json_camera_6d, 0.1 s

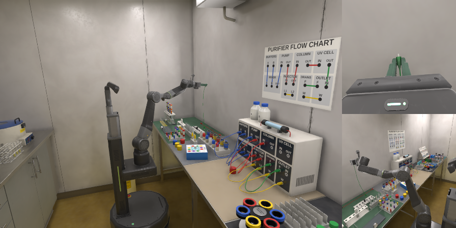R 348 -294 2039, 96 2 27, 26 21 -94, 13. Base. Camera 683, -4 -97 -23
{"arm": {"position": [0.348, -0.294, 2.039], "rotation": [0.077, -0.976, -0.202, 0.257, 0.215, -0.942], "gripper": 0.013}, "base": [0.000, 0.000, 0.000]}

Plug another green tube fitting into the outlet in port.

{"arm": {"position": [0.335, -0.345, 2.025], "rotation": [0.043, -0.976, -0.212, 0.262, 0.216, -0.941], "gripper": 0.000}, "base": [0.000, 0.000, 0.000]}
